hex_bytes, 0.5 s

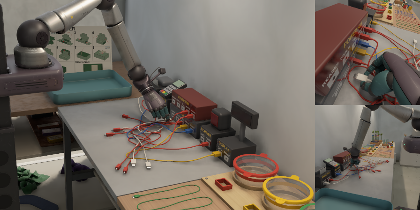R 66 765 1832, 39 91 15, 37 0 -93, 6, tips 15 32 124, 16 60 126, 7 45 63, -10 43 56, -22 42 51. Base. Camera 799, 1 36 93, 100 -4 0

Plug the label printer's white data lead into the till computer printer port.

8CC7FD8607DB8C4873FFF800800800800800800800800800800800800800800800800800800
